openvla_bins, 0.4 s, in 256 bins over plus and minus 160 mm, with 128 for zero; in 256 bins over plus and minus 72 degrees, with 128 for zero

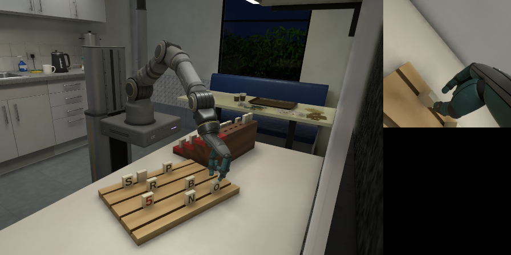R 70 134 696, -20 96 19, 64 27 -72, 11, tips 12 23 105, 13 56 106, 6 37 62. Base. Camera 1274, 4 -95 -32

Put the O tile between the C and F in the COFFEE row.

127 140 132 128 128 128 13 128 132 128 128 123 128 128 128 128 128 128 128
